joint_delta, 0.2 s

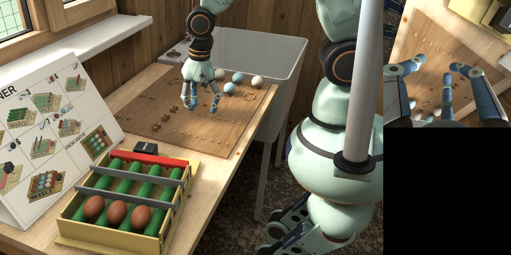R joints -14 11 129 -1 30 10, 355 98 124, 5 4 -100, 100 7 5, 40, tips 0 -55 147, 13 7 147, -13 7 147. Torso joints 291. Base. Camera -12 955 650, 34 -77 -55, -91 -41 0

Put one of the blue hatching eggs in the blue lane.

R579495505512504416499t500500500i500500500m500500500
